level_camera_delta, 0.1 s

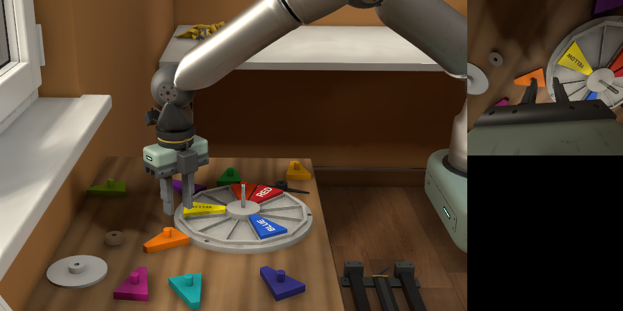R -100 538 1121, 1 100 1, 77 -1 63, 32. Base. Camera 603, 0 37 93, 100 0 0

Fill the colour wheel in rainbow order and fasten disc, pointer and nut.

R480507476499482501500
